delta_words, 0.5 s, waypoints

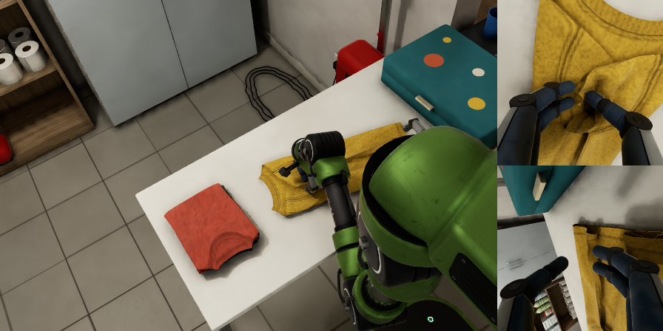R 306 1069 823, -25 58 78, 14 82 -56, 30, tips 0 -24 145, 12 24 147, -12 23 147. L 32 1110 728, 0 100 -1, -50 1 87, 13, tips 0 16 145, 12 -15 146, -12 -14 147. Base. Camera 1136, -9 81 58, 99 12 0

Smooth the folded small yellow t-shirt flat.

R open 1t500500501i500500500m500501501 L right 2 near 4 close 13t500492500i500507500m500509500 B500500500
